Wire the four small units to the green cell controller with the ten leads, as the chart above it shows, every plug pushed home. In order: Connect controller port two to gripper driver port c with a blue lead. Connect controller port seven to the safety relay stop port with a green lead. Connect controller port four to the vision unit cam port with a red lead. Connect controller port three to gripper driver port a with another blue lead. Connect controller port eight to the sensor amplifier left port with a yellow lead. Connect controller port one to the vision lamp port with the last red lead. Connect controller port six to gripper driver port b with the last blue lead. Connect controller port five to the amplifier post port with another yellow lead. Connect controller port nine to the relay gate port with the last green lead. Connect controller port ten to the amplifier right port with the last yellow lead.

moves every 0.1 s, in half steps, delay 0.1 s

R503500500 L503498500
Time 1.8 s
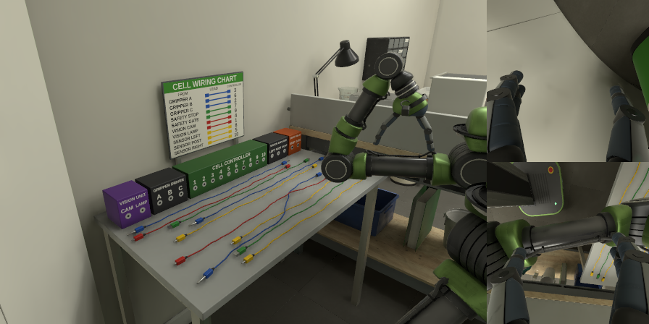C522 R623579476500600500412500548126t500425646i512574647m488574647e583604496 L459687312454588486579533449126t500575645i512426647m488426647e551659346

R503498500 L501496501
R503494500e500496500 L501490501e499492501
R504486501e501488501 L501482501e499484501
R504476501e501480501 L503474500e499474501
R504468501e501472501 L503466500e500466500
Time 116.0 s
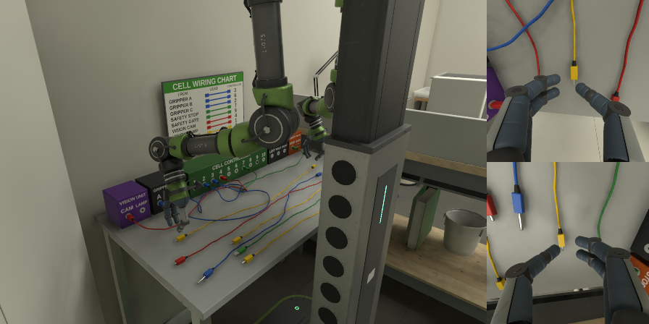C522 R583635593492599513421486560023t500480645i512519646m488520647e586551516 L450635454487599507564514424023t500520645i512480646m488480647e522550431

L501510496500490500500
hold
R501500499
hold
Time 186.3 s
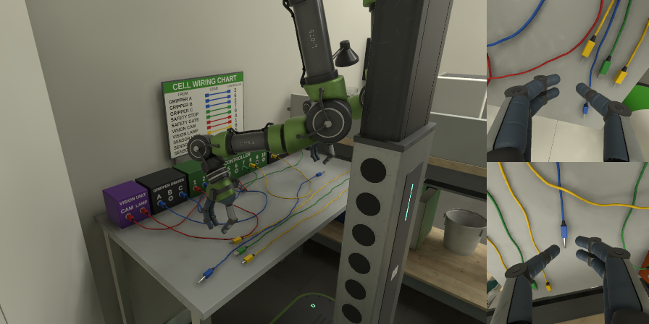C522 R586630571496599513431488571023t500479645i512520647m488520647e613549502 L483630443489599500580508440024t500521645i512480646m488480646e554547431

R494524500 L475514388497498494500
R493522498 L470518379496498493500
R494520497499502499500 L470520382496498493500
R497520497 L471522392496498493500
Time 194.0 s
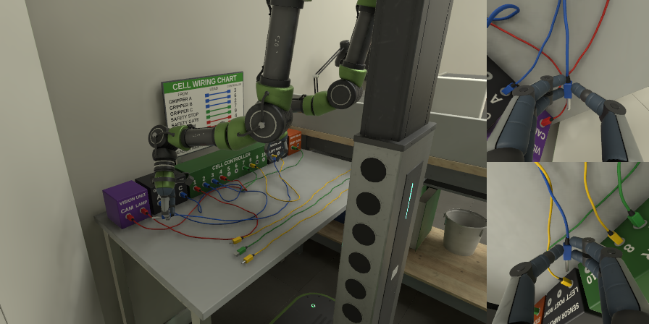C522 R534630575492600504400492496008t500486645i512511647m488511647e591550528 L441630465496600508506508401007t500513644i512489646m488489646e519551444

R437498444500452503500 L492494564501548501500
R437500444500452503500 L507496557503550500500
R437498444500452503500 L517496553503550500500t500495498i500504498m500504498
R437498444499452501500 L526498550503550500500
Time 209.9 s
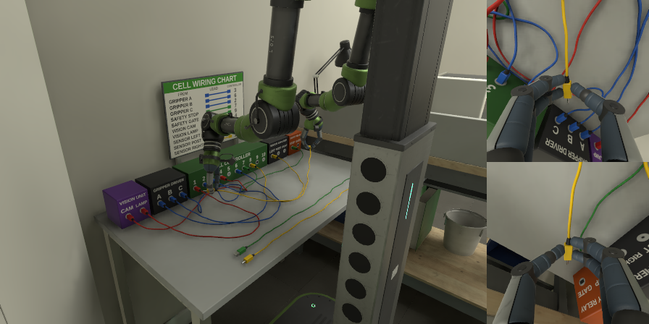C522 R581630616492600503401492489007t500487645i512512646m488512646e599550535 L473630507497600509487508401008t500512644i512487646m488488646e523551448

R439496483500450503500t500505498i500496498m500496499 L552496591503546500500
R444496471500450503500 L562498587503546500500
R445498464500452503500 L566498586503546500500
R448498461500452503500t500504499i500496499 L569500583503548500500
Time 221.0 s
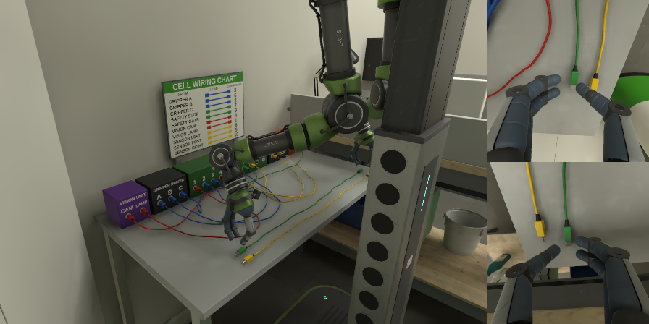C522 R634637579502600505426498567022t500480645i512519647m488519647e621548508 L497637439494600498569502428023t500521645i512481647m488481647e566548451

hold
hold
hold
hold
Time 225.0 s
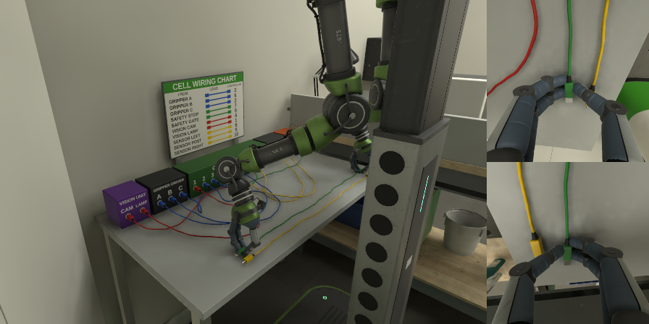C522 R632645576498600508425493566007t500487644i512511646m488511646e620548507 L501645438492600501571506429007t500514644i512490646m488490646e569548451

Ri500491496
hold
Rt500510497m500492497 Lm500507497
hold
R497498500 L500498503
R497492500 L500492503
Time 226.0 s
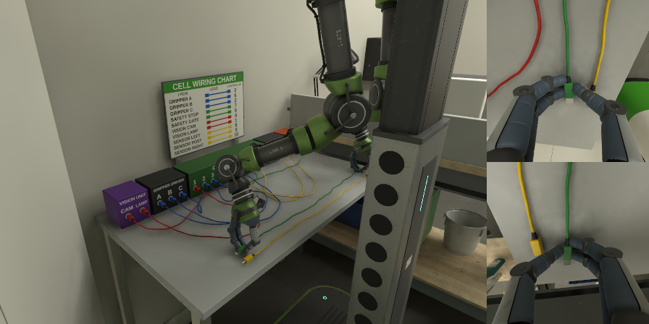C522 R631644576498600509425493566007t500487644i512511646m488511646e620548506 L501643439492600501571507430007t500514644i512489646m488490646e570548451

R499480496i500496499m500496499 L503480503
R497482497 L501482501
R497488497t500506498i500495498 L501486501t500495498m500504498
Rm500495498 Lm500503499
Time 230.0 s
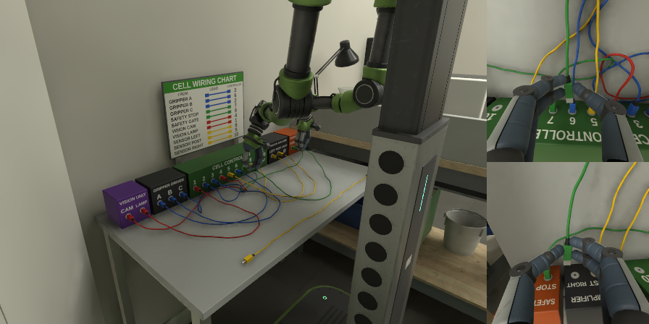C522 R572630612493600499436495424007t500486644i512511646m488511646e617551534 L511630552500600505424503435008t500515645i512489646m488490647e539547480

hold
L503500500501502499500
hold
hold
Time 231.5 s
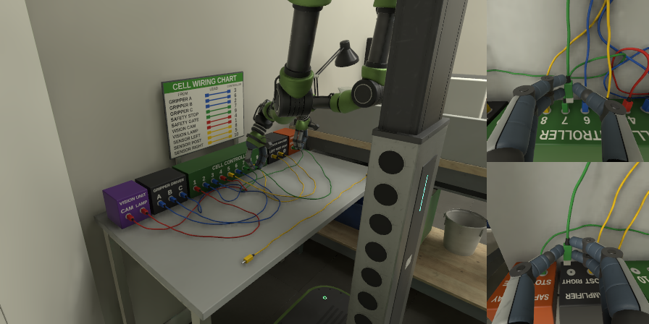C522 R570630613494600499440495420007t500486644i512511646m488511646e616551535 L514630555500600505420503440008t500515645i512489646m488490647e539546482

R501498499 B503478501
B505464501
L507500507499500501500 B506454501
B506452501
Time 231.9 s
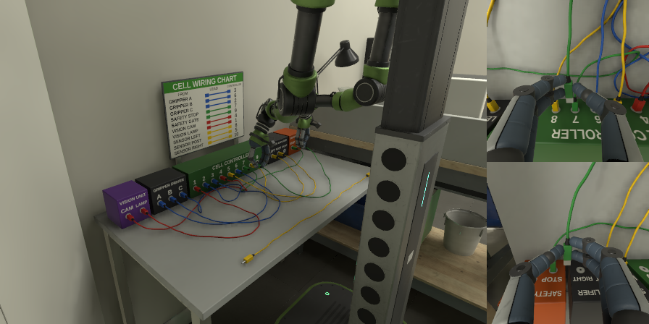C522 R575629620494600499440496420007t500486644i512511646m488511646e621551541 L519630562501600506421504439008t500515645i512489646m488490647e544546488

B505456501
B504468501
B502484501
hold
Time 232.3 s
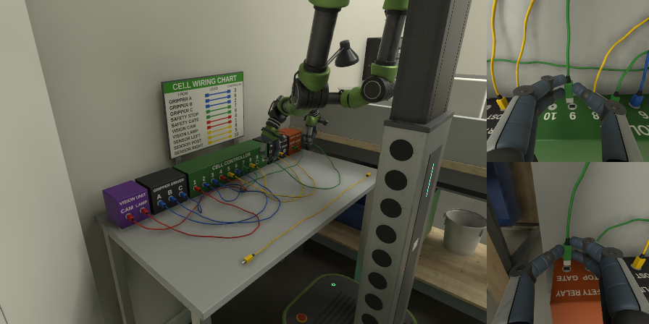C522 R586630635493600498440494420007t500486644i512511646m488511646e631551555 L531630578500600504421502439008t500515645i512489646m488490647e554546502

hold
hold
hold
hold
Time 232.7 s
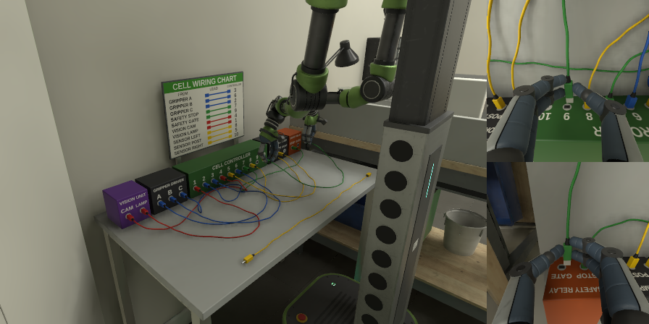C522 R584629632494600499440496420007t500486644i512511646m488511646e632551556 L528630574501600505421504439008t500515645i512489646m488490647e555546502

hold
hold
hold
hold
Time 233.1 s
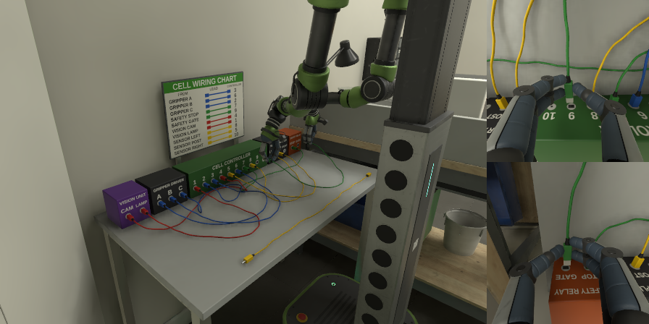C522 R585630634493600498440495420007t500486644i512511646m488511646e632551556 L530630577500600505421503439008t500515645i512489646m488490647e555546503

hold
L500498497
hold
hold
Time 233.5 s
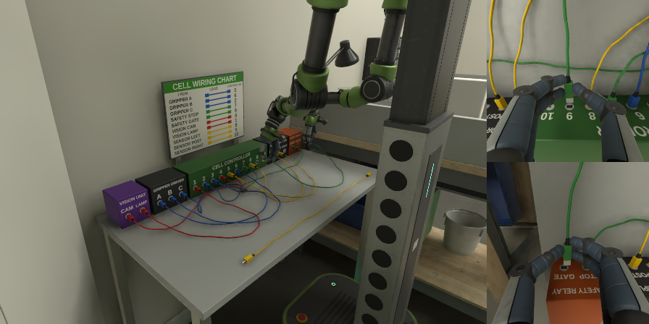C522 R585629633494600499440495420007t500486644i512511646m488511646e632551556 L529630576500600505421503439008t500515645i512489646m488490647e555546502

R500508500 L500508500
R499518501 L499518501
R497526503 L496524504
R497528506 L496526507
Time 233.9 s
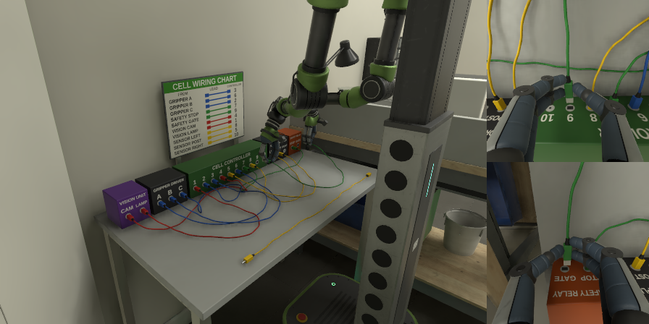C522 R585631634494600499440495420007t500486644i512511646m488511646e631551556 L529631576500600505421503439008t500515645i512489646m488490647e555546503

R497528506 L496528504
R498526507500502500500 L497526506
R500518503 L497518503
R500510500
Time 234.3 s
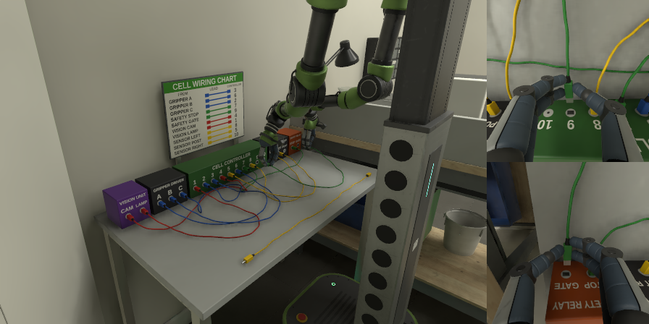C522 R584636635494600499440495420007t500486644i512511646m488511646e630551559 L529636577500600505421503439008t500515645i512489646m488490647e554544507

L500502497
hold
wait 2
R496498504 L494500503500502500500
R490498510 L489500508
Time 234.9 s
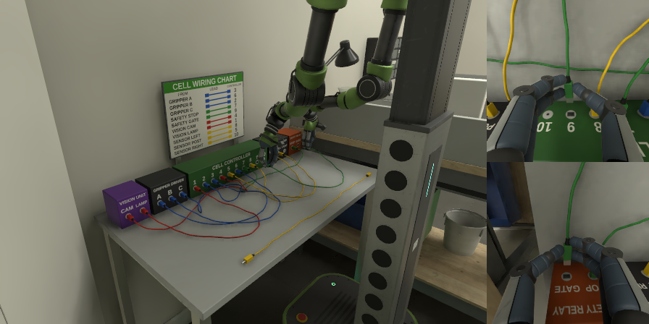C522 R584637635494600499439495421007t500486644i512511646m488511646e629551559 L528637578500600505421503439008t500515645i512489646m488490647e554544508

R486498514501502501500 L483498514
R481498515 L481498515501502501500
R483498514 L481498515
R483498514 L483498514
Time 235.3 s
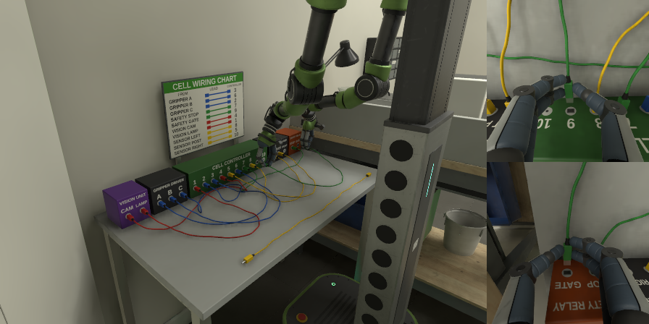C522 R582637637493600499439495421007t500486644i512511646m488511646e627550561 L526637580500600505420503440008t500515645i512489646m488490647e553543510

R483496514 L483498514501502501500
R483498514 L483498514
R483498517 L483498514
R483498517 L483498517
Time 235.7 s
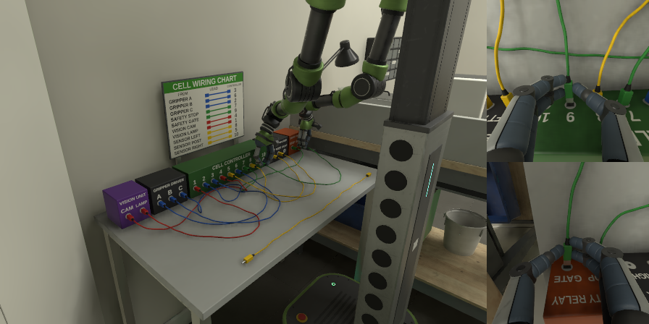C522 R580637640493600499439495421007t500486644i512511646m488511646e625550564 L523637582500600505420503441008t500515645i512489646m488490647e552541513

R483498517 L481498515
R481496515t500507497i500493497m500494498 L483498517500500500500t500495498m500504498
R478496518t500513495i500488495m500489496 L481496518t500491496i500507497m500507497
R477496519t500517492i500484493m500485494 L480498519t500486494i500511496m500512495
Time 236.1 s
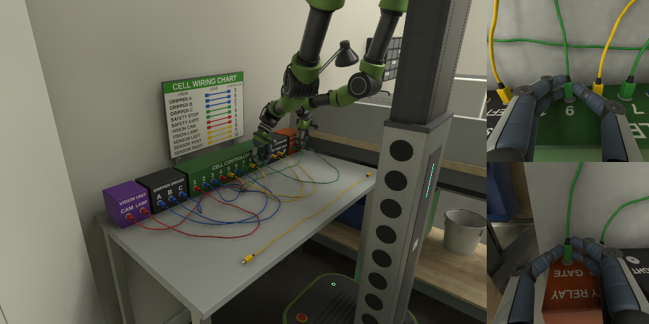C522 R578637642493600499439495421007t500487644i512511646m488511646e622549567 L521637584500600505419503441008t500515645i512489646m488490647e550539518

Rt500518491i500483492m500484493 L480498519t500485493i500514494m500513494
R483498517t500517492 Lt500484493i500515494m500514494
Rm500485493
hold
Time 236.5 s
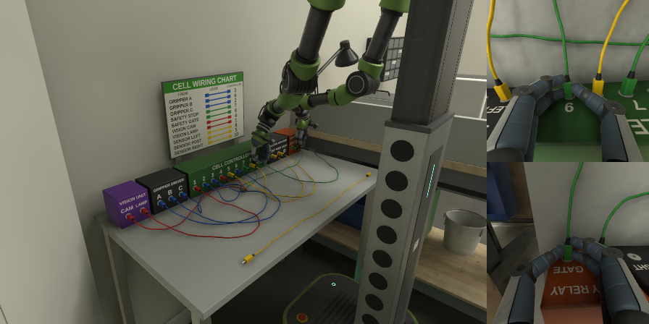C522 R576637643494600498439495421006t500488644i512511646m488511646e620548570 L520637585500600504419503441006t500513644i512488646m488490646e549536521

hold
R494498506501500501500t500512495i500488495m500489496 L496498504501500501500t500488495i500511496m500511496
R501498499500500500500t500504499i500496499m500496499 L501498499500500500500t500496499i500504499m500504499
R503498497t500499500i500501500m500501500 L503498497t500501500i500499500m500499500
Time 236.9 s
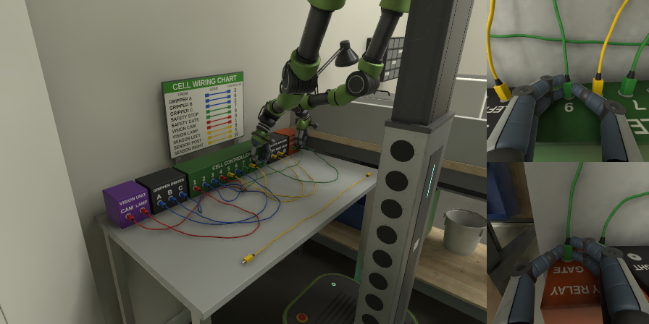C522 R576637643494600498439495421006t500488644i512511646m488511646e620548570 L520637585500600504419503441007t500513644i512488646m488490646e549536521

Rt500498500i500502500m500502500 Lt500502500i500498500m500498500
Rt500497500i500503500m500503500 L501500499t500503500i500497500m500497500
R503496497t500496500i500503500m500504500 L504496496t500504500i500496500m500496500
R513478488i500503500 L514478486t500506501i500495500m500493500
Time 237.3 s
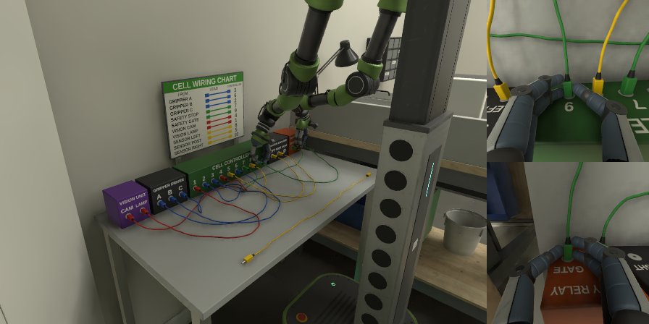C522 R576637643494600498439495421011t500485644i512514646m488513646e621549569 L520637585500600504419503441012t500516644i512485647m488488647e549537520

R523462475500502500500t500499500 L525458471500498500500t500507501
R535456458500510500500i500503500m500503500 L531454446500486500500t500503501
R544460447500522500500t500499501 L530462421500474500500t500500501
R545474440500532500500t500498501i500502500 L514478398500464500500t500498500
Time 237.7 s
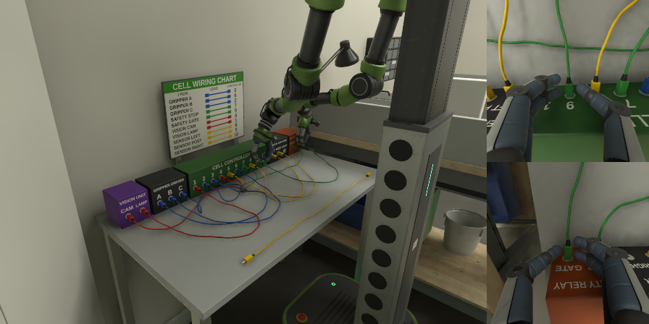C522 R579633641494600498438495422017t500483644i512517646m488517646e625550564 L523632582500600504420503440024t500522645i512481647m488481647e552542512

R544486439501540499500t500497501 L493488382500458500500t500499500
R541494439501544499500i500501500m500501500 L469496372500458500500
R538498439500546497500 L455500366500458500500
R538500439499546499500 L448500362500460500500
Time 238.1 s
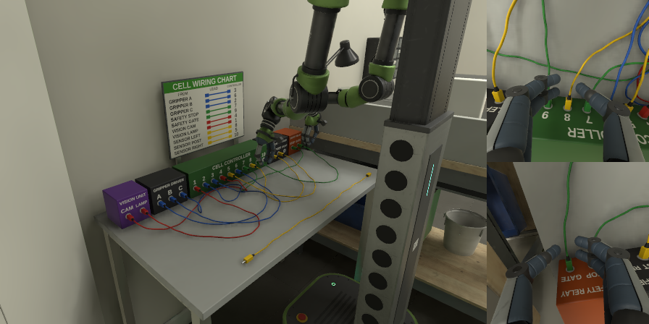C522 R586630632494600500424495435021t500480645i512519647m488519646e631551557 L523629566499600504434503425023t500521646i512480647m488481647e554548496

R540502437499546499500 L448500359499460501500
R541504439499544499500 L452502358499458501500
R541506439501546499500 L456506359499456501500
R541508439500546497500 L461508358499454501500
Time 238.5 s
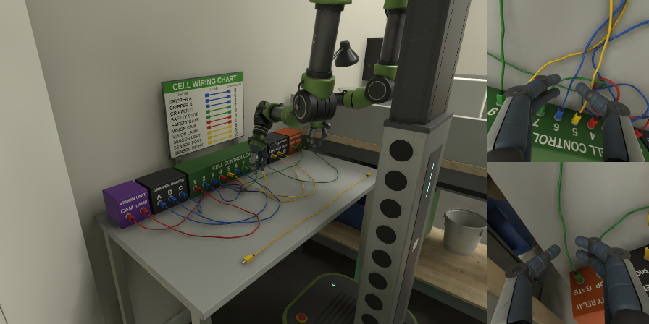C522 R592630622494600502410496457022t500480645i512519647m488519646e636551551 L515630544498600504453503412023t500521646i512480647m488481647e556551480

R541508439500546497500 L461510358499452501500
R541510441499546499500 L463510358499452501500
R541510439500546500500 L463510358499452501500
R542510440500546500500 L465510356499452501500
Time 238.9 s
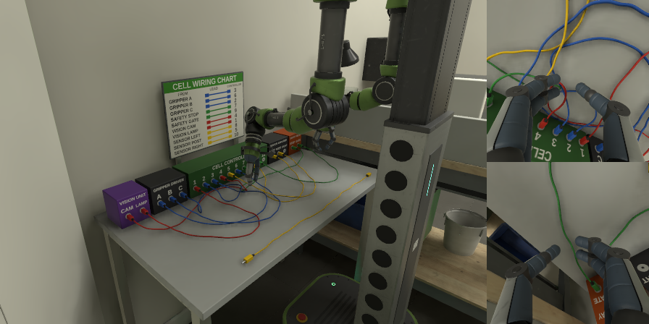C522 R599631613496600503402497480022t500480645i512519647m488519646e640551547 L508631521497600503477503403023t500521646i512480647m488481647e561551469

R541510439500544500500 L465510356499452501500
R542510440499544499500 L465510356497452503500
R542510440499546499500 L463510358497452503500
R542508440500546497500 L463510358497452503500
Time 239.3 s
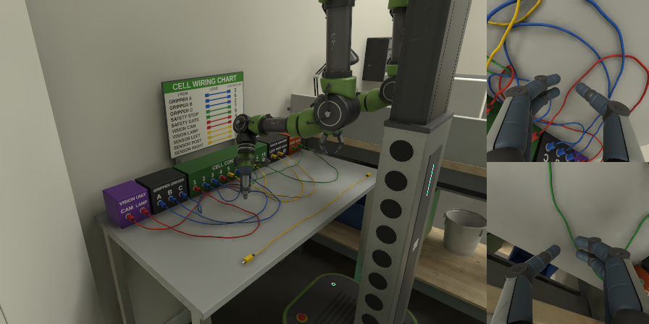C522 R605633603497600504400497505022t500480645i512519647m488519646e645550541 L502633499496600503503503400023t500521646i512480647m488481647e568551465

R541508439500546497500 L462510356499452501500
R541508439501546499500 L464510355499452501500
R541510439500546500500 L464510355497450500500
R541510439500546500500 L462510356496452501500
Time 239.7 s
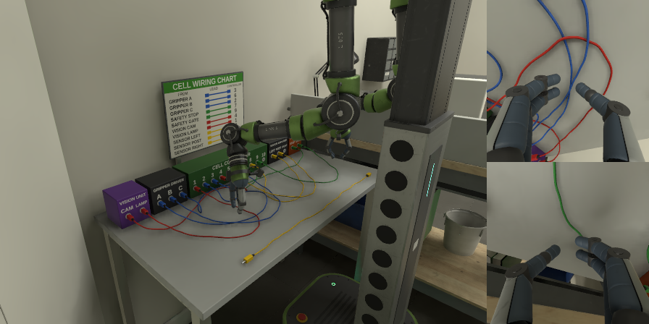C522 R612634594499600505405498530022t500480645i512519647m488519646e649549536 L496634476496600502529503404023t500521646i512480647m488481647e571550468

R539510440500546500500 L461510358496452501500
R539510443499544499500 L462510359496454501500
R538510444499542499500 L465508365499454501500
R532508453500534500500 L470506385499460501500
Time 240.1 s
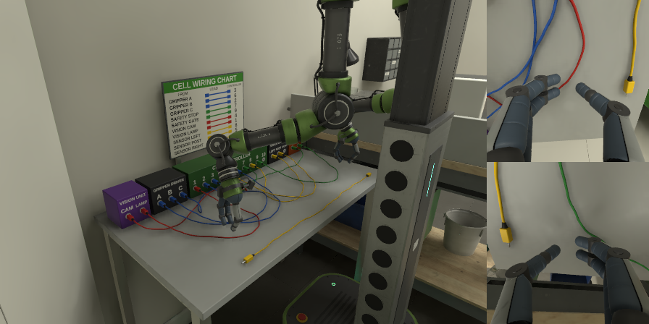C522 R618636584501600506415498553022t500480645i512519647m488519646e654547530 L490636454495600500553502415023t500521646i512480647m488481647e565551472

R525506465500528500500 L476504409499470501500
R516504479 L484502443497482500500
hold
R504500496
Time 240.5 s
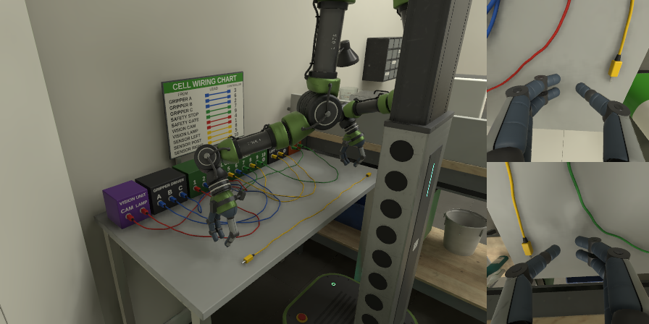C522 R622637578502600505425498567022t500480645i512519647m488519646e656545525 L486637438495600499568503427023t500521646i512480647m488481647e556551471

hold
hold
hold
hold
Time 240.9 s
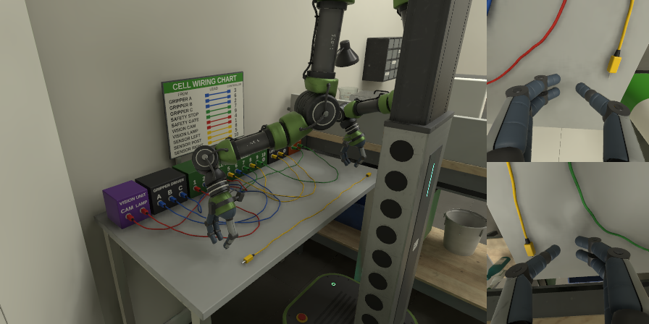C522 R623637577502600505426498567022t500480645i512519647m488519646e656545525 L486637437495600498569502428023t500521646i512480647m488481647e554551471

hold
R501502501
hold
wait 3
B496499500
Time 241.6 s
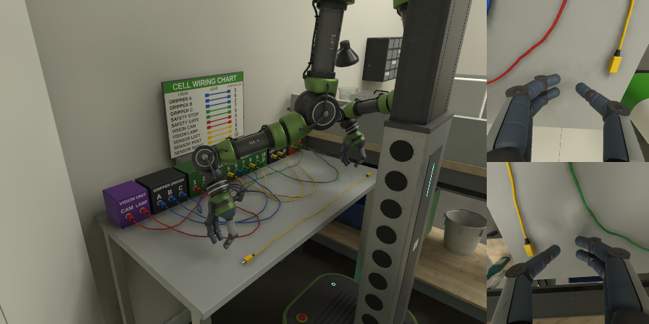C522 R623638578502600505426498567022t500480645i512519647m488519646e656545525 L485637437495600498569502428023t500521646i512480647m488481647e554551471

B484496499
B468493498
B457490497
B456490497
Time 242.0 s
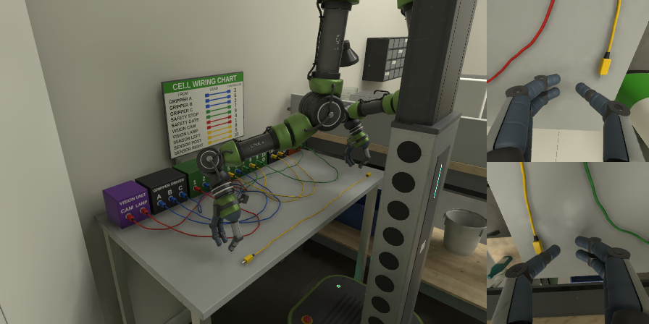C522 R629638574503600505426499568022t500480645i512519647m488519646e661545521 L491638434496600497569501427023t500521646i512480647m488481647e560551468

R510498496 B465492498
B481496499
hold
hold
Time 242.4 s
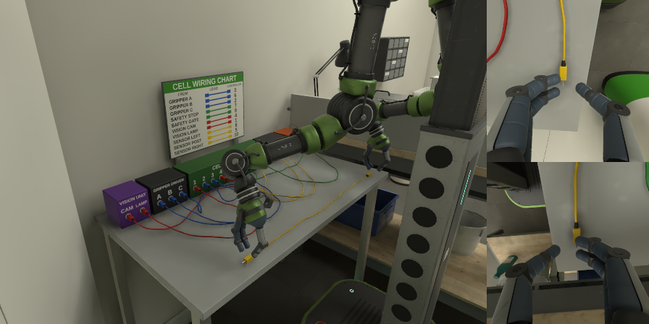C522 R644637565501600506427497568022t500480645i512519647m488519646e674545513 L505636426494600498568503427023t500521646i512480647m488481647e572551460

hold
hold
hold
hold
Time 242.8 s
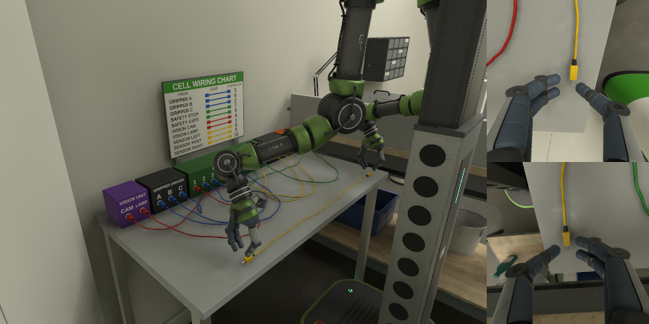C522 R639638568503600505427499568022t500480645i512519647m488519646e673545514 L501638428496600497568501427023t500521646i512480647m488481647e571551461

hold
hold
hold
hold
